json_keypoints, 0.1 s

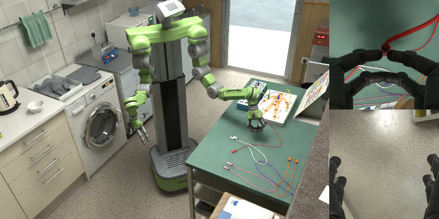R 397 -342 911, -2 3 -100, 87 48 0, 126, tips 18 -74 147, 18 74 147, -18 74 147, -18 -74 147. L 590 389 873, 35 7 -93, 54 80 27, 5, tips 18 11 132, 18 -11 132, -18 -5 130, -18 5 130. Base. Camera 1850 -468 2111, -80 17 -57, 27 96 -9
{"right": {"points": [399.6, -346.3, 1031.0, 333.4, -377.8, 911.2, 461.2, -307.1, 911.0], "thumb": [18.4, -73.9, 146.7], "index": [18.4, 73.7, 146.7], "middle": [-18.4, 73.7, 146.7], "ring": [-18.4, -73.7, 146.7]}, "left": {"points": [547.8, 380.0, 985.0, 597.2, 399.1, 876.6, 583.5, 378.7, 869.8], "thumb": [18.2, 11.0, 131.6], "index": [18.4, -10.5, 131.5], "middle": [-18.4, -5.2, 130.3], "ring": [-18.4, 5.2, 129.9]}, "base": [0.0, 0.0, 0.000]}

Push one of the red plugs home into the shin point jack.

{"right": {"points": [399.5, -346.3, 1031.1, 333.3, -377.8, 911.2, 461.2, -307.0, 911.2], "thumb": [18.4, -73.8, 146.7], "index": [18.4, 73.6, 146.7], "middle": [-18.4, 73.6, 146.7], "ring": [-18.4, -73.6, 146.7]}, "left": {"points": [575.5, 353.7, 973.4, 633.0, 363.7, 868.1, 623.6, 346.7, 863.2], "thumb": [18.2, -0.5, 124.0], "index": [18.4, 5.9, 121.0], "middle": [-18.4, 9.6, 120.5], "ring": [-18.4, -8.0, 121.6]}}
